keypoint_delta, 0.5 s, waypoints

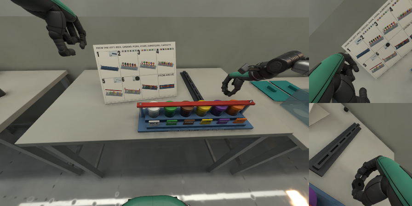R 377 323 422, 0 100 1, -10 -1 99, 23, tips 16 26 124, 24 63 125, 6 65 125, -10 40 59, -21 40 53. L -216 104 312, -1 100 0, 4 0 -100, 25, tips 16 -19 106, 16 -74 107, 6 -43 74, -10 -41 66, -22 -39 59. Base. Head -2 34. Camera 413, 0 69 72, 100 -1 0

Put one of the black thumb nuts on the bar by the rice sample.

R383469472500499514500499485t501516496i499493498m500491497r499502498l500501499 L501500501499500493498501502t500500500i500499501m500500500r500500500l501500500 B500500500 E501499
